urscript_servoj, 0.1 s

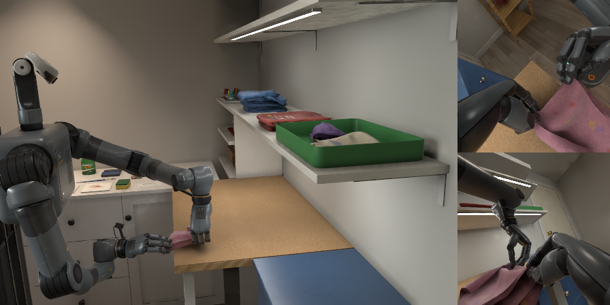R joints 11 12 -79 81 -80 -102 161, 420 24 856, 95 13 -27, 26 -79 55, 0, tips 15 39 123, 24 50 125, 6 52 127, -13 48 121. L joints 57 28 -61 92 66 -89 -33, 530 20 864, 10 51 -85, 18 83 52, 0, tips 19 -44 121, 25 -58 123, 6 -52 125, -13 -50 121. Torso joints 658. Base. Camera 399 -1322 1463, 18 96 -22, 98 -19 -4
servoj([0.1932, 0.2078, -1.3854, 1.4050, -1.3921, -1.7818, 2.8027]) # right
rq_move(255) # right
set_thumb([0.015, 0.039, 0.123]) # right
set_index([0.024, 0.050, 0.125]) # right
set_middle([0.006, 0.052, 0.127]) # right
set_ring([-0.013, 0.048, 0.121]) # right
servoj([0.9962, 0.4838, -1.0681, 1.6041, 1.1554, -1.5595, -0.5806]) # left
rq_move(255) # left
set_thumb([0.019, -0.044, 0.121]) # left
set_index([0.025, -0.058, 0.123]) # left
set_middle([0.006, -0.052, 0.125]) # left
set_ring([-0.013, -0.050, 0.121]) # left
set_torso([0.658])
set_base([0.000, 0.000, 0.0000])

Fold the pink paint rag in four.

servoj([0.1883, 0.2178, -1.3837, 1.4095, -1.3914, -1.7801, 2.8145]) # right
set_thumb([0.022, 0.070, 0.108]) # right
set_index([0.022, 0.030, 0.115]) # right
set_middle([0.006, 0.039, 0.120]) # right
servoj([1.0046, 0.4688, -1.0776, 1.5907, 1.1517, -1.5632, -0.5814]) # left
set_thumb([0.021, -0.067, 0.110]) # left
set_index([0.024, -0.045, 0.118]) # left
set_middle([0.006, -0.041, 0.119]) # left
set_ring([-0.013, -0.051, 0.121]) # left
set_base([0.000, 0.000, 0.0001])
